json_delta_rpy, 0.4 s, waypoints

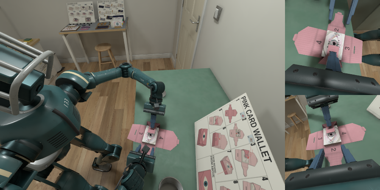R 464 31 36, 3 82 -58, 100 -4 -1, 54. L 472 167 38, -3 -55 -84, -100 6 0, 0. Base. Camera 545 -242 680, -19 69 -70, 97 22 -6

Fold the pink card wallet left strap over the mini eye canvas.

{"right": {"position": {"x": -4.8, "y": -73.6, "z": -7.0}, "rotation": {"roll": 5.0, "pitch": -0.2, "yaw": -0.1}, "grip": 0.00}, "left": {"position": {"x": 0.1, "y": 0.0, "z": -0.2}, "rotation": {"roll": -0.3, "pitch": 0.0, "yaw": 0.0}}, "base": {"forward": 0.0, "left": 0.1, "turn_left": 0.0}}
